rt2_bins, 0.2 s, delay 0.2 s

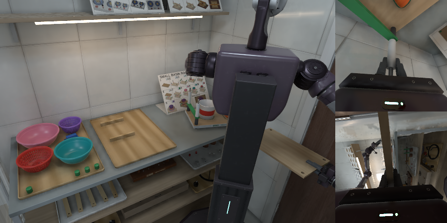R 150 -388 44, 70 71 0, 0 0 -100, 12. L 712 18 176, 53 -21 -82, 38 93 1, 23. Base. Camera -909 110 823, 85 21 -48, 26 -97 2

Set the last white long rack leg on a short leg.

0 128 128 128 128 128 128 255 128 128 125 128 128 128 254 128 128 128
